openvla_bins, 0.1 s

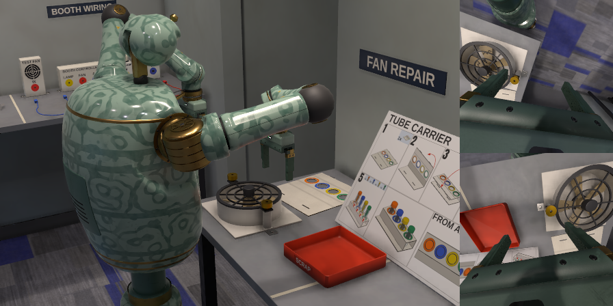R 138 50 1813, 4 93 35, -51 -29 81, 110. L -118 -64 2059, 4 93 36, -51 -29 81, 110. Base. Camera 911, -4 -93 -36

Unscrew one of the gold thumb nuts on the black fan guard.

128 128 128 128 128 128 255 128 128 128 128 128 128 255 132 133 127
